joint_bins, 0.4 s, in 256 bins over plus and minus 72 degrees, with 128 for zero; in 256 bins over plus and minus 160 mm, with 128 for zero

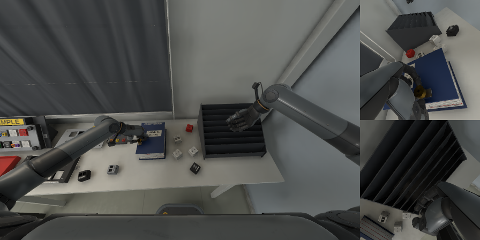R joints 20 76 -23 115 97 -80 122, 500 -249 253, -3 87 -50, 2 -50 -87, 13, tips 17 32 123, 25 62 125, 6 61 125, -14 62 121. L joints 12 63 -33 111 80 -52 -37, 482 235 100, -1 0 -100, -41 91 1, 14, tips 17 -24 108, 26 -65 109, 6 -44 66, -13 -42 58. Torso joints 722. Base. Head 0 50. Camera 126 1 722, 64 0 -77, 0 -100 0

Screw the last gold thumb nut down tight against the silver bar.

128 128 128 128 128 128 128 36 128 128 128 128 128 128 128 128 128 128 128 128 100 101 139 142 36 120 229 41 128 127 128 128 126 128 128 128 134 128 129 133 128 128 128 128 128 128
